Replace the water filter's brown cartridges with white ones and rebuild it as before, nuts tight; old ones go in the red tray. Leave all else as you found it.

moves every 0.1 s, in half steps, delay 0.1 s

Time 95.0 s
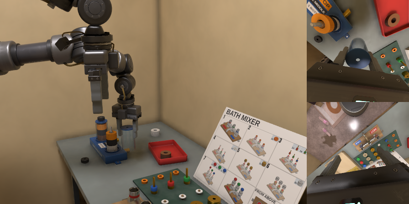C516 R471556428500600500497500600110e419467386 L473624552500600500593500463057e449527503

L456434550500468500500
L444428560500466500500
L439426565500466500500
L445436558500468500500
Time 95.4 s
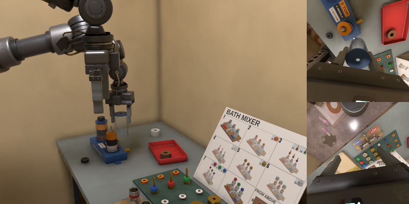C516 R471556428500600500497500600110e419467386 L465611561500600500599500483057e447517508

L458452544500474500500
L470470532500480502500
L480488524500488502500
L486506517500494500500
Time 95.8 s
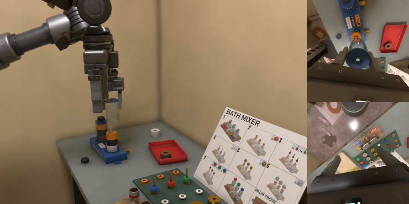C516 R471555428500600500497500600110e419467386 L456601571500600500600500502057e444509515

L490522510
L493524505500498500500
L498516502
hold
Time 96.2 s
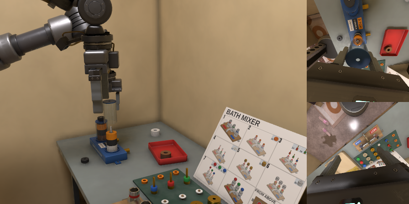C516 R471556428500600500497500600110e419467385 L453604574500600500600500505057e444511517

hold
hold
L498498500
L498500500
L500512500
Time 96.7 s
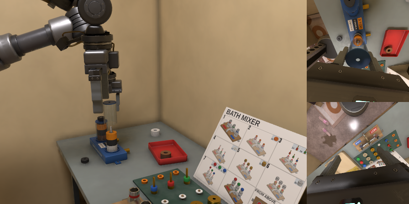C516 R471556428500600500497500600110e419467386 L453605574500600500600500506057e444511518

L500528500
L498550500
L500564500
L500574500
